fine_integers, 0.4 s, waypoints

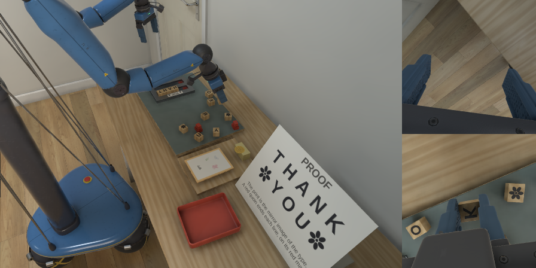R 595 -373 77, 34 -18 -92, -47 -88 0, 27. L 612 142 159, 9 -4 -100, -93 -35 -7, 94. Camera -132 -1029 817, 49 52 -70, 73 -68 0
59509,-37311,7671,29064,-7258,5749,2664,61244,14228,15921,-25672,17750,-1502,9400

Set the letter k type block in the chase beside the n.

57503,-27359,10060,30380,-6239,5875,0,61219,14253,15937,-25677,17742,-1512,9400
